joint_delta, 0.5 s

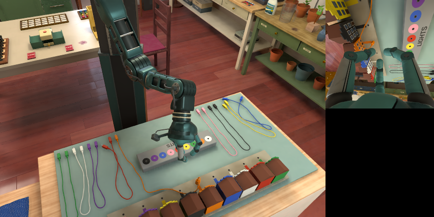R joints -40 33 77 -30 -77 -121, 530 327 1009, 10 18 -98, -96 29 -4, 24, tips 0 -21 153, 17 10 152, -18 10 152. Torso joints 812. Base. Camera 1017 252 1708, -72 -1 -70, -2 100 0

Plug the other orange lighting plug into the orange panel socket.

R538463628492218366499t500500500i500500500m500499500 B500500500
